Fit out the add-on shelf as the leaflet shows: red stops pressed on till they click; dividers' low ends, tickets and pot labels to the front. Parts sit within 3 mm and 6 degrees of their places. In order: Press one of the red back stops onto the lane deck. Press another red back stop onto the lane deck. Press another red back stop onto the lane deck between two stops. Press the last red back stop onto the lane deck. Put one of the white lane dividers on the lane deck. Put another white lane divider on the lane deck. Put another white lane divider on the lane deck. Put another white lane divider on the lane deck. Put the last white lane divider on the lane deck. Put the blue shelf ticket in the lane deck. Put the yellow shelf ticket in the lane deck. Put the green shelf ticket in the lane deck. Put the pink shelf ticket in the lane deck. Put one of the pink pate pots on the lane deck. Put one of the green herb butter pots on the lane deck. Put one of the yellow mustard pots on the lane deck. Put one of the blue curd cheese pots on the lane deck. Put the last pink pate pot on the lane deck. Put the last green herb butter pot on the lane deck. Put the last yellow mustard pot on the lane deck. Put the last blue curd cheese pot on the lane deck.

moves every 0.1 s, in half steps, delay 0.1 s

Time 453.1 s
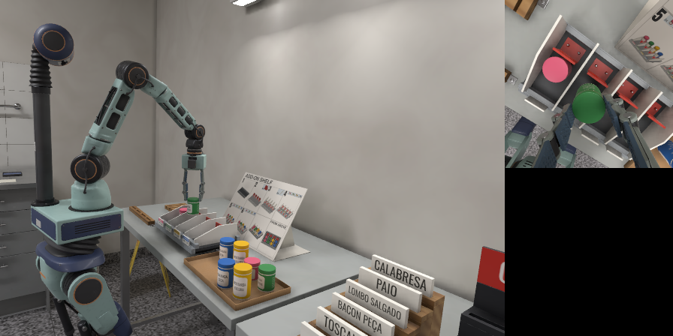C508 R438591615500600499600500493051e394469561

R500538500
R501518498
R500504500
hold
hold
R502504501
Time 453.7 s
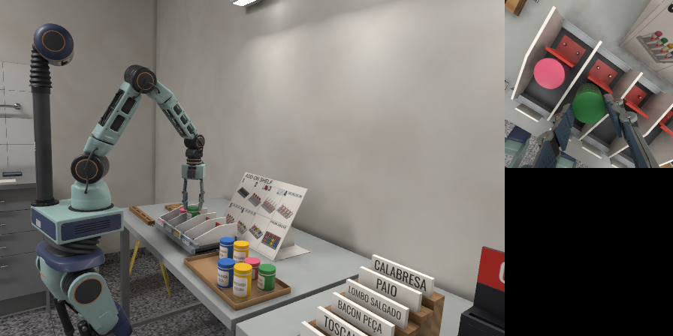C508 R438598615500600499600500492051e397471562

R504510502
R504516502
R502518501
R500516500
R500514500
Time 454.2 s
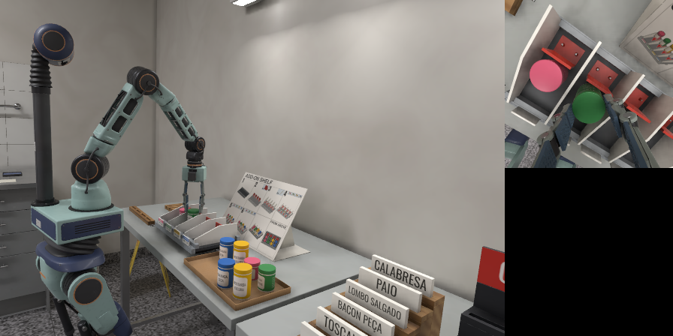C508 R438602615500600499600500492051e400472564

R500508500
R500502500500500500507
hold
hold
hold
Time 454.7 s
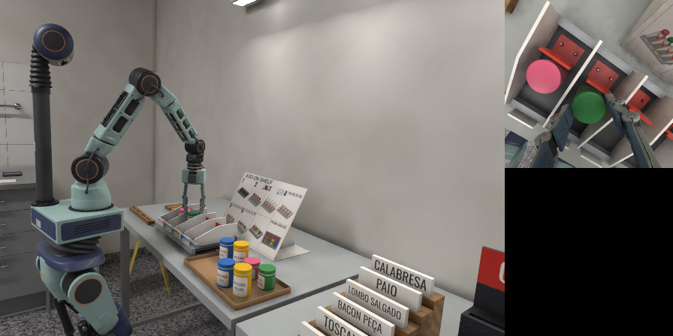C508 R438603615500600499600500492058e401473564

hold
hold
R500486500
R500468496
R507448481500498500500
R518438462500496500515
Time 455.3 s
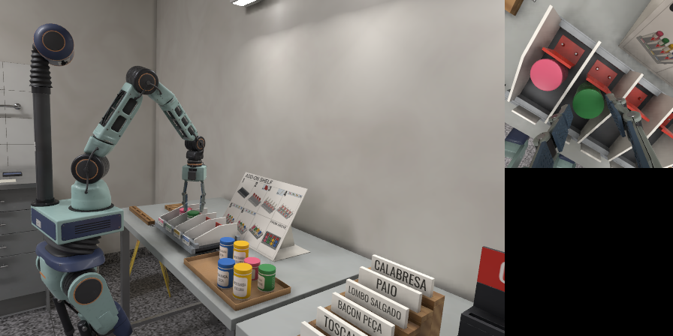C508 R439597614500600499600500493058e397470562

R530456437500494500500
R538484414500494500500
R542502405499492502500
R545504404499492502500
R544502406500492500500e506502463
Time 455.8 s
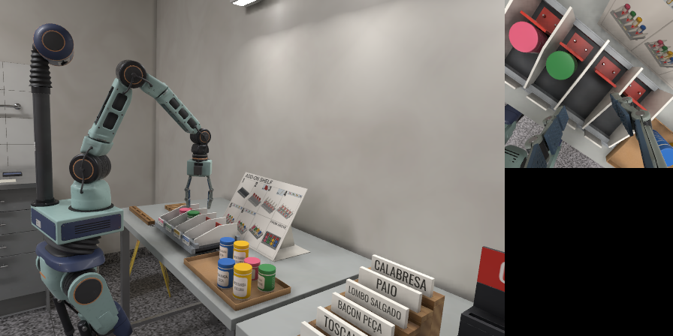C508 R449591591499600500600501500073e392467552

R542502405500492500500e507504461
R544502401498492499500
R544502406498492499500
R544502406498492499500
R543502403498492499500
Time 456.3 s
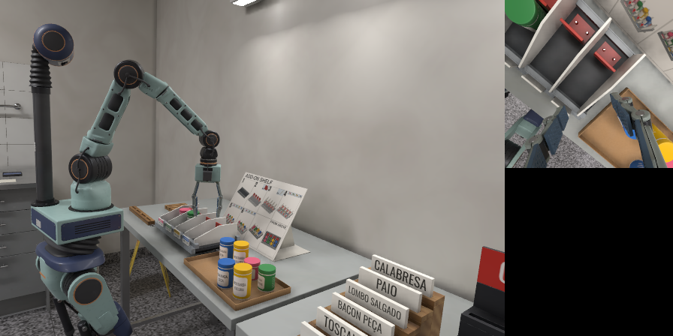C508 R462592565500600500600500508073e395469542

R542504405500492500500
R542502405500492500500
R542502405498492499500
R544502406498492499500
R543502408498492499500
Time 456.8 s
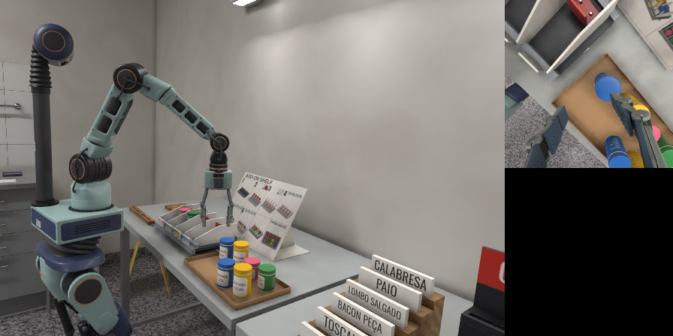C508 R474592539499600500599501516073e401474531

R542504405498492499500
R542504407501492498500e521530450
R543502403501492498500e522534448
R543502403498492499500e524536454
R544502406498492499500
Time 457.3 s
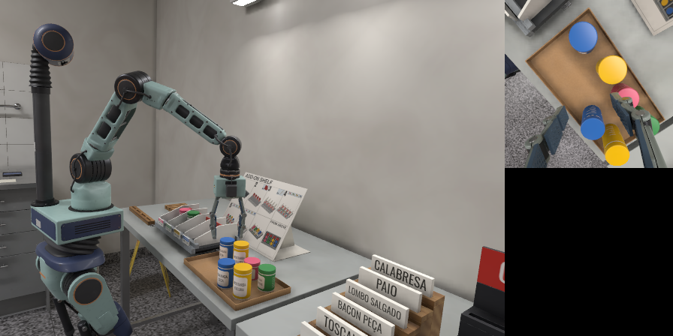C508 R486593513499600501597501524073e408483518

R543502408498492499500
R542502407498492499500
R541504408498494499500
R538504414498494499500
R528502438501494498500
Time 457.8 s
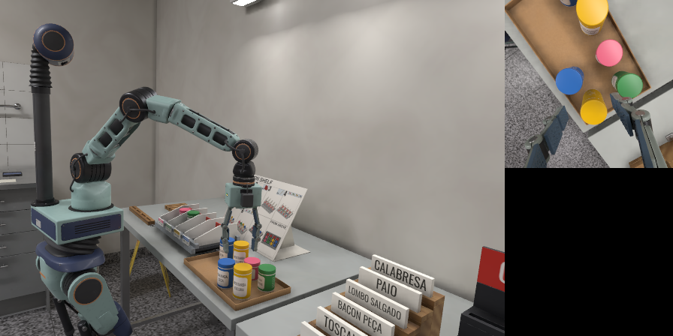C508 R497593487499600501595501531073e417498508

R517500464
R508500484
hold
R502500501498500499500
hold
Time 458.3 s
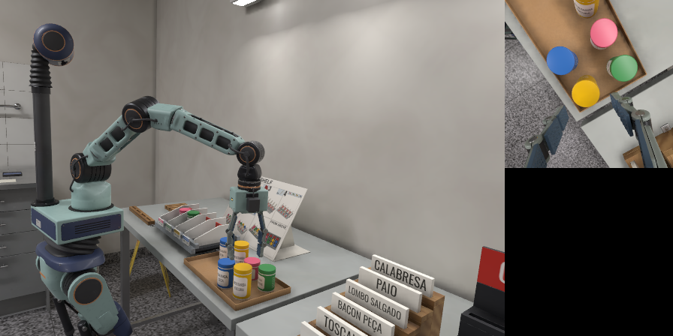C508 R500594483500600501595500532073e418501505

R499500502498500499491
R497510505500498500500
R494522511500496500500
R494542512
R493550510500496500500
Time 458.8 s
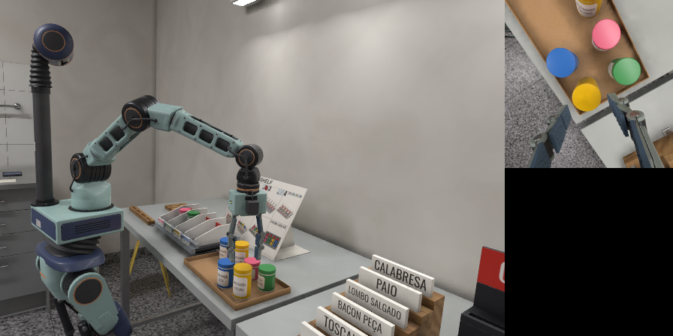C508 R499598484500600500594500534064e418501506

R495546506
R499532502
R500516500
hold
hold
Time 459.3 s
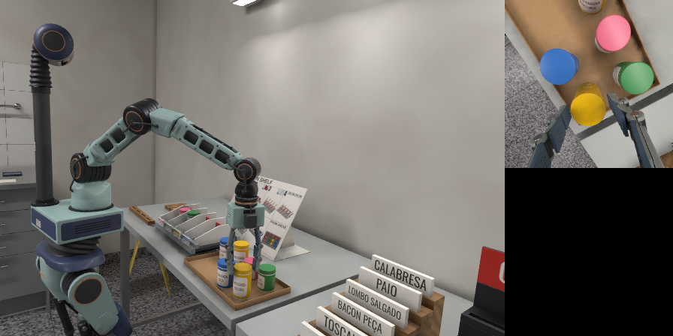C508 R498606485500600501594500535064e419503505

R500500500500500500485
hold
hold
hold
hold
hold
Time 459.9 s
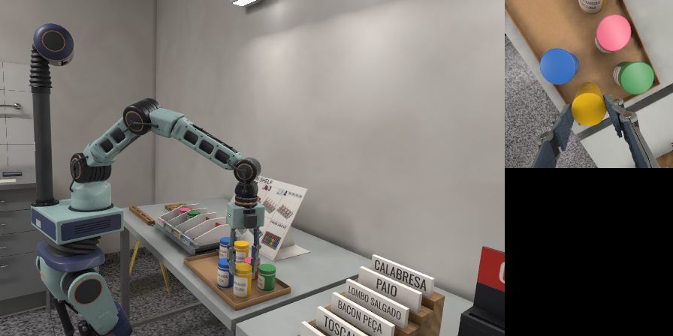C508 R498606485500600501594500535051e419503505

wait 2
R500486500
R500468500
R500436500
R499412502
R494400515498504499500
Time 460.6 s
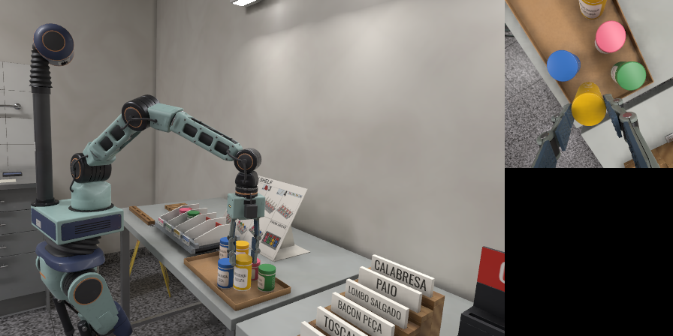C508 R498593485500600501594500535051e417498507

R486408531500506500500
R476432560500508500500
R467462582500512500500
R462480595499514502500e464448540
R460492594501514503500
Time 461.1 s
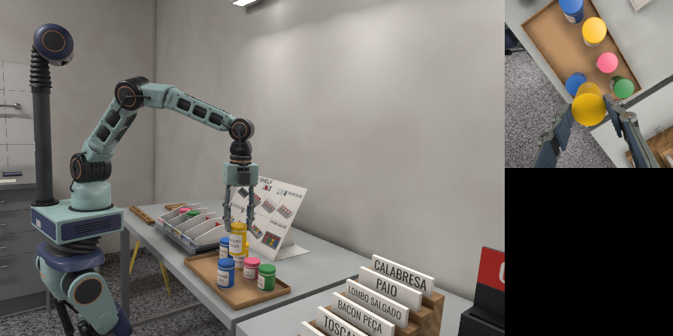C508 R491578503500600499597500526051e407483517

R459496596502514501500
R460496599500516500500
R461496597500516500500
R461496597502514501500
R459496596502514501500
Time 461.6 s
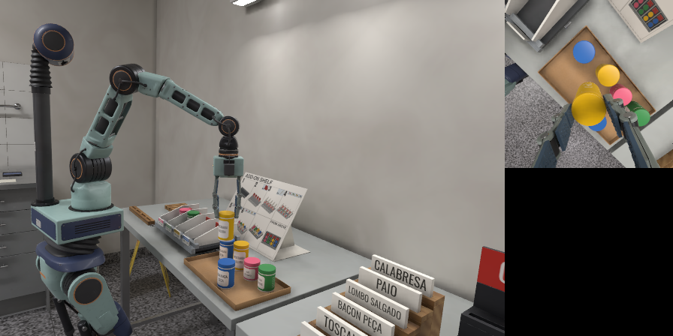C508 R479577529500600499599500512051e398473529

R458496598502514501500
R458496598502514501500
R458494598501514503500
R460494599501514503500
R460496599502516501500
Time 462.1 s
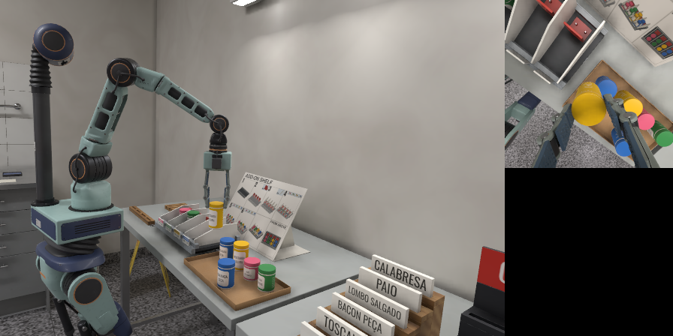C508 R468576556500600499600500498051e391467541

R459498596502516501500
R459496596500514500500
R461496597500514500500
R459496596502514501500
R460500594502514501500e500500518
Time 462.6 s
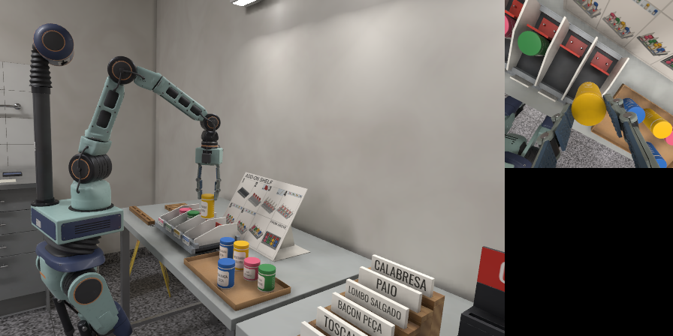C508 R456576583500600499599500483051e386465550

R464510587502514501500
R474532563502510501500
R484552539502506501500
R494560517
R497558505
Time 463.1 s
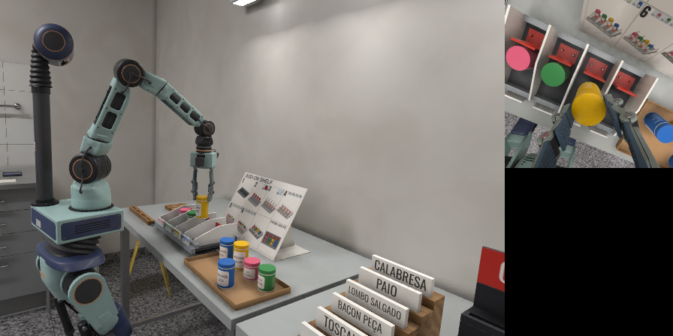C508 R450586598499600500597500475051e393468553

R500548500
R500534500
R499518497
hold
hold
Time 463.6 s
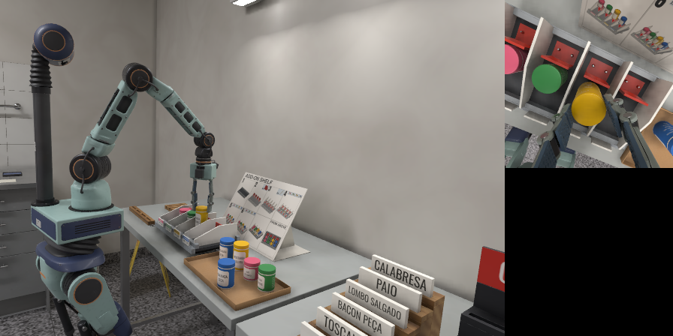C508 R450594597499600500597501476051e397470554

hold
R503504504
R504510505
R504514505
R502516501
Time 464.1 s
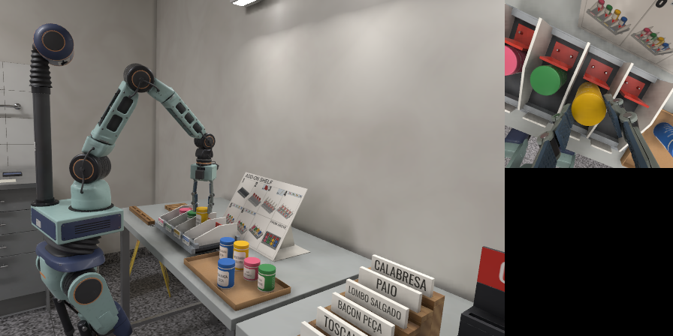C508 R451596598499600500597501475051e399471554

R500516500
R498514499
R500508500
R500502500500500500507
R500500500
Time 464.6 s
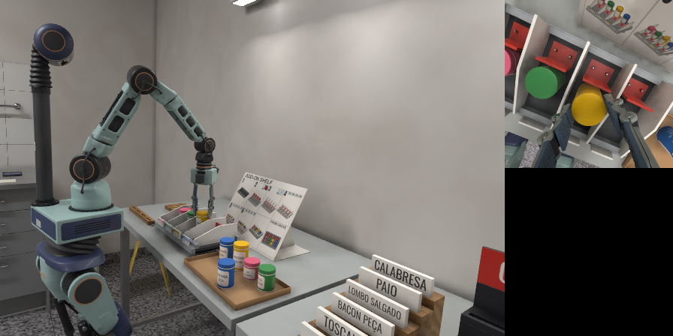C508 R451600598499600500597501476051e401472555

hold
hold
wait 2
R500484500
R501464498
R505438491500498500500
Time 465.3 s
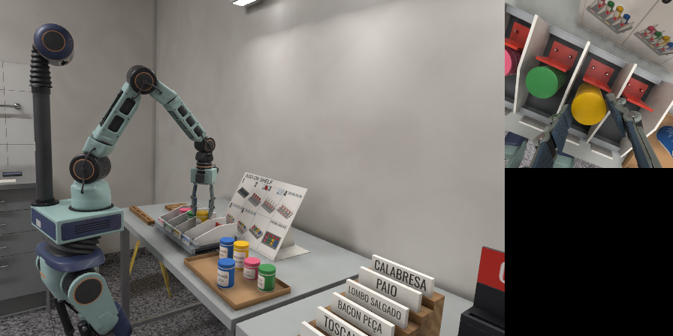C508 R451597598499600500597501476058e399471554

R510424480500494500515
R527450451500486500500
R545490422500480500500
R555514407499476502500e525512461
R554520404500474500500e531516457
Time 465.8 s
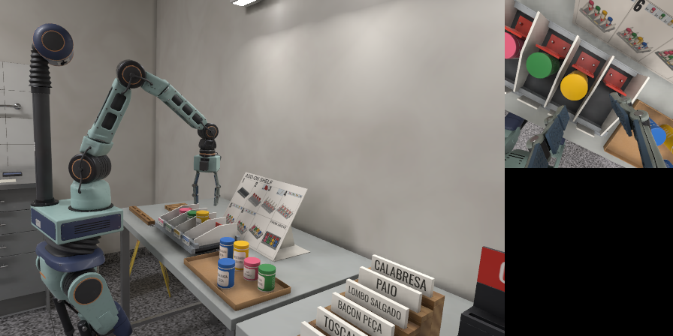C508 R458586585500600500599500487073e396469547

R553520406500476500500e529518457
R552520408498476499500e531520457
R553522406498474499500
R552522408498476499500
R549520413498478499500
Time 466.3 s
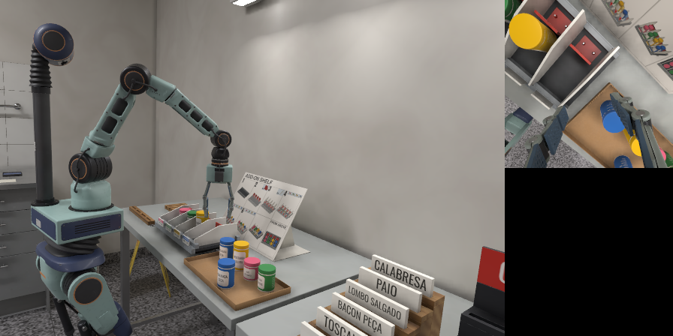C508 R473592560499600500599501512073e405475535

R548518417499478497500
R534514439501484498500
R522508462500490500500
R510504485498494499500
R502502496
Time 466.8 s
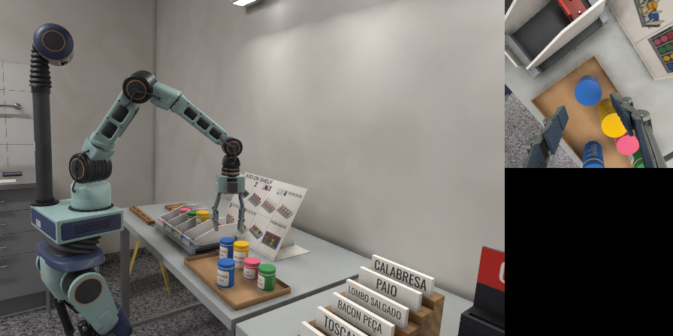C508 R483596543499600501596501527073e410480527

hold
hold
R499510506500502500490
R495522513
R495540518
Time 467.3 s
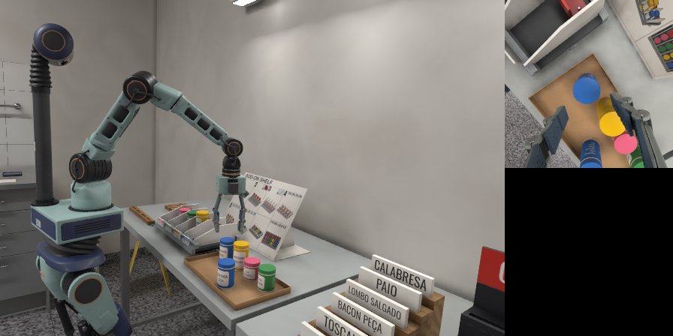C508 R482597544499600500596501526068e410481528

R495552518
R497546510
R498532504
R497516501
R500504500
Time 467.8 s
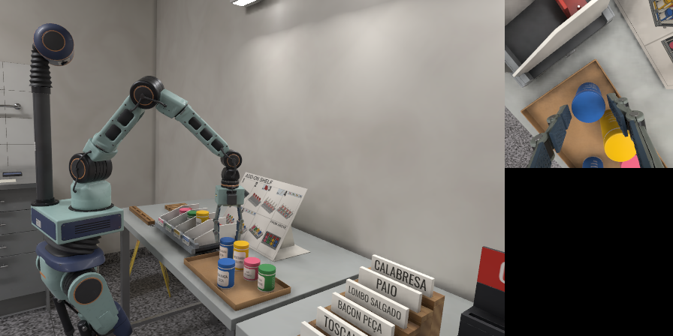C508 R481608547499600500596501526063e415484529

hold
R500500500500500500486
hold
R500500500
hold
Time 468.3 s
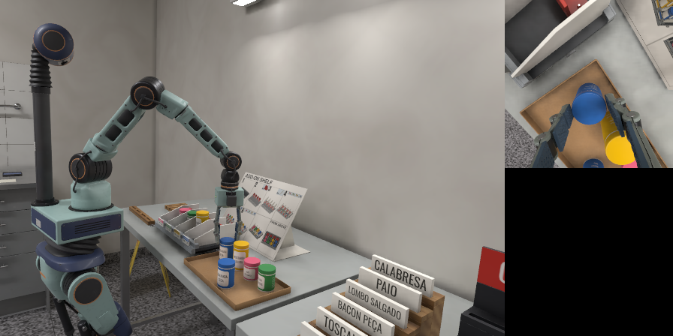C508 R481608547499600500596501526052e415484529

hold
hold
R500486500
R500468500
R497442505
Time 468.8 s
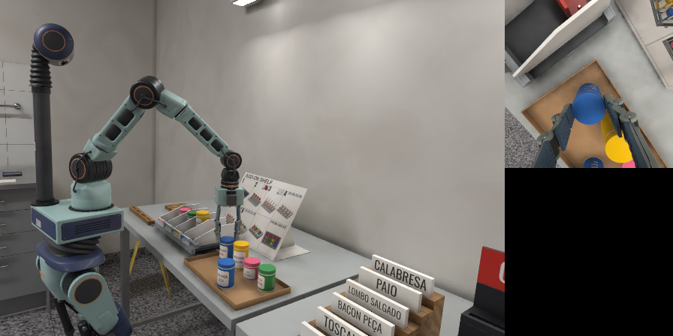C508 R481605547499600500596501526051e413483529

R491420513500502500500
R485410528500504500500
R475414543500506500500
R469426560500508500500
R461438570500510500500
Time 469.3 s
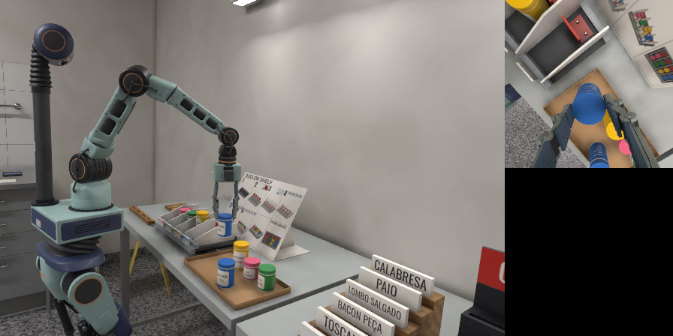C508 R476583556500600500598500522051e401473536

R458454577499512502500e464478531
R457472579499512502500
R460496576502510501500
R465518568502508501500
R475542548502506501500
